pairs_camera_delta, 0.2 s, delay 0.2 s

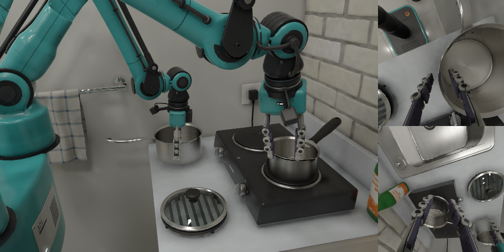R 205 51 657, 20 79 58, -93 -4 37, 42. L -41 86 1049, -4 90 43, 1 -43 90, 42. Camera 550, -6 -92 -39

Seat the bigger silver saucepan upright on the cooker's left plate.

R: position x=+0 y=+0 z=+0 | L: position x=+0 y=+0 z=+1 grip=-42
